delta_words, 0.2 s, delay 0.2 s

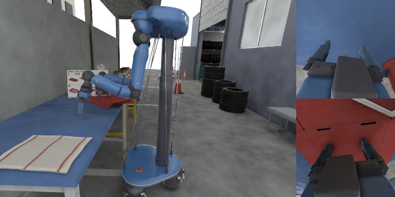R -442 416 1560, 0 100 1, 67 -1 74, 94. L -421 349 995, -21 98 -1, -3 0 100, 94. Base. Camera 1232, 1 26 97, 100 -3 0

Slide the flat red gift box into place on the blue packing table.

R left 12 down 3 near 36 ccw 6 L left 1 B500500500
